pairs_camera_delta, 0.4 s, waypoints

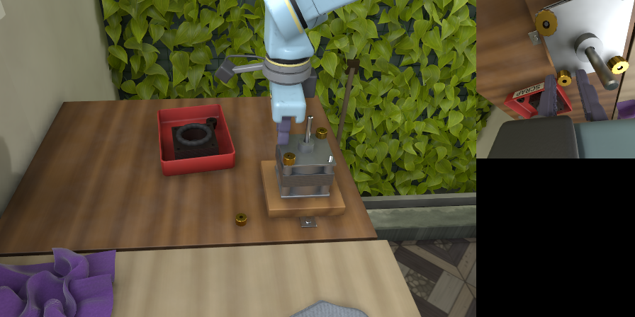R 70 -53 631, 0 78 63, -2 63 -78, 26. Camera 463, 1 -77 -63

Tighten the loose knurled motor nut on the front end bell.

position x=-11 y=+3 z=-4 rotation rx=+0.1 ry=-42.6 rz=-34.1
